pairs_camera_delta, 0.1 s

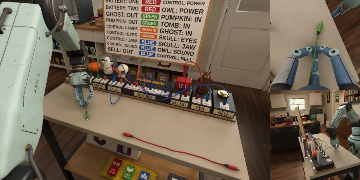R -240 63 732, 9 98 19, -98 12 -14, 1, tips 0 -8 146, 7 5 145, -7 4 145. Base. Camera 491, 0 -83 -56

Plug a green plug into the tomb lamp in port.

position x=+0 y=-2 z=-1 rotation rx=+2.0 ry=+1.1 rz=+0.8 grip=+42 thumb thumb_x=+0 thumb_y=-21 thumb_z=+1 index index_x=+19 index_y=+10 index_z=+2 middle middle_x=-18 middle_y=+11 middle_z=+1 | base forward=+0 left=+0 turn_left=+0.0
